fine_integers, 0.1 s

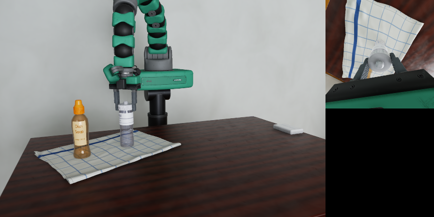R 494 -285 157, 0 -1 -100, 55 83 0, 56. Camera 1467 -467 347, -93 32 -20, 33 95 -1
49397,-28510,15707,9100,30056,-83,5647

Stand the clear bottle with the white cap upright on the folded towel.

49304,-28523,15678,9102,30063,-83,8347
